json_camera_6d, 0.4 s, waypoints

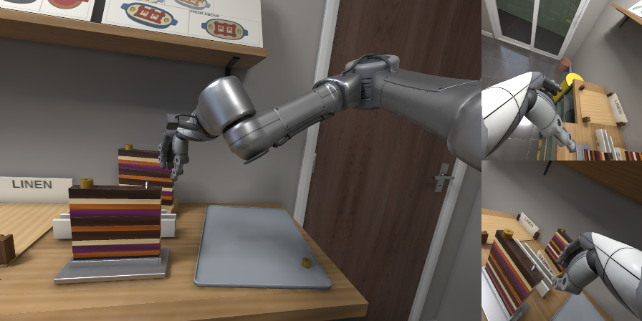R -164 20 534, -34 84 42, -54 -54 65, 31, tips 15 27 134, 24 74 136, 7 75 136, -11 75 131. L -370 -53 155, -17 39 90, 89 -33 31, 104, tips 9 10 133, 25 -112 135, 7 -113 135, -11 -113 131. Base. Camera 386, 9 -97 -21
{"right": {"position": [-0.164, 0.020, 0.534], "rotation": [-0.771, 0.005, -0.636, -0.539, -0.535, 0.650], "gripper": 0.031, "thumb": [0.015, 0.027, 0.134], "index": [0.024, 0.074, 0.136], "middle": [0.007, 0.075, 0.136], "ring": [-0.011, 0.075, 0.131]}, "left": {"position": [-0.370, -0.053, 0.155], "rotation": [-0.420, -0.860, 0.289, 0.891, -0.330, 0.313], "gripper": 0.104, "thumb": [0.009, 0.010, 0.133], "index": [0.025, -0.112, 0.135], "middle": [0.007, -0.113, 0.135], "ring": [-0.011, -0.113, 0.131]}, "base": [0.000, 0.000, 0.000]}

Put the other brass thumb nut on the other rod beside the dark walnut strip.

{"right": {"position": [-0.086, 0.056, 0.553], "rotation": [-0.479, 0.224, -0.849, -0.841, -0.395, 0.370], "gripper": 0.031, "thumb": [0.015, 0.027, 0.134], "index": [0.024, 0.075, 0.136], "middle": [0.007, 0.075, 0.136], "ring": [-0.011, 0.075, 0.131]}, "left": {"position": [-0.369, -0.053, 0.156], "rotation": [-0.420, -0.861, 0.288, 0.890, -0.329, 0.315], "gripper": 0.104, "thumb": [0.009, 0.010, 0.133], "index": [0.025, -0.112, 0.135], "middle": [0.007, -0.113, 0.135], "ring": [-0.011, -0.113, 0.131]}, "base": [0.000, 0.000, 0.000]}
